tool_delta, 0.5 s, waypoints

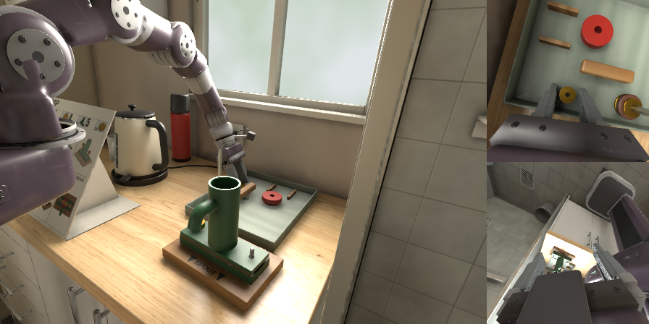R -211 51 -52, 25 90 35, -96 28 -3, 94. L 10 352 755, 38 90 -20, -48 0 -88, 41. Base. Camera 375, 2 35 94, 100 -6 0

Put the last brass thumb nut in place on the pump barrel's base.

R500500500 L500500500500500500460 B500500500
